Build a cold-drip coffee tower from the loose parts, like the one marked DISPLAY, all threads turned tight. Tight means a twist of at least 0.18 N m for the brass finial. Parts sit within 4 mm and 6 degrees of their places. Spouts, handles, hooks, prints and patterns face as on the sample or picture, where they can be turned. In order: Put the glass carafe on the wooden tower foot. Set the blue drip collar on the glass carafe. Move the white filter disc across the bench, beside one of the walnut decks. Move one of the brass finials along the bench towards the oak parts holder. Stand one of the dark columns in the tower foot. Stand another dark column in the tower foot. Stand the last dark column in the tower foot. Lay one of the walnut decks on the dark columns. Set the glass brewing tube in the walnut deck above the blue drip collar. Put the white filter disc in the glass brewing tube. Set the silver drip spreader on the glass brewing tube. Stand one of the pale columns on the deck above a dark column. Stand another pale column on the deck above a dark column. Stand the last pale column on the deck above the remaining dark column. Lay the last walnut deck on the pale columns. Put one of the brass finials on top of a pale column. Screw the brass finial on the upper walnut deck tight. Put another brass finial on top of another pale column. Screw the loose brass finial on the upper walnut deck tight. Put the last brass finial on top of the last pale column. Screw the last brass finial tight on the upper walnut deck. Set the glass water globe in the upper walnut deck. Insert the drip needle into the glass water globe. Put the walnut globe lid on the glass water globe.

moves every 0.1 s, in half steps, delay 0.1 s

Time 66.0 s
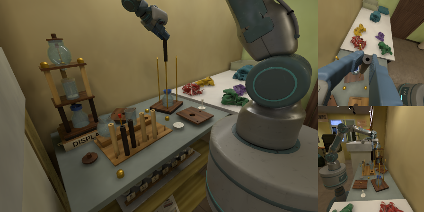C524 R511499476562563546560499420020e539440381

hold
hold
R503516497
R503540497
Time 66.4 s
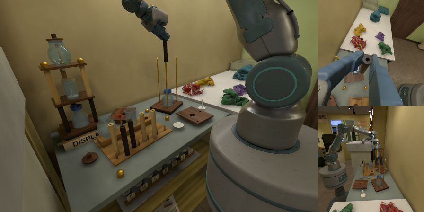C524 R511499476562563546560500420020e539440381

R502566500
R502580500
R504588499
R503588497
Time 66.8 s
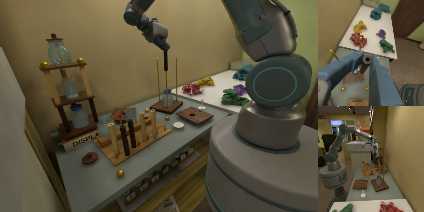C524 R511515476562563546560499420020e536442383

R503588497
R502588500
R504588499
R503588497
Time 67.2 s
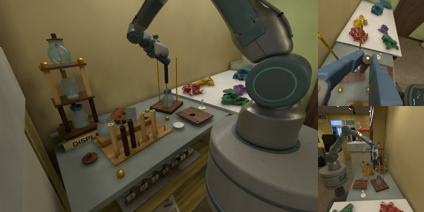C524 R511532476562563547560500420020e532446387

R503586497
R501588498
R502588500
R504588499
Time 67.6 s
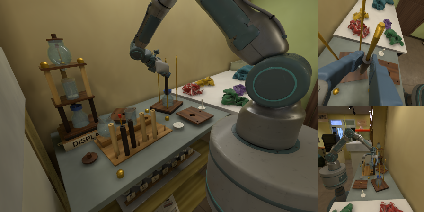C524 R511551476562563547560500420020e526453393

R504582499
R503576497
R502558500
R502538500
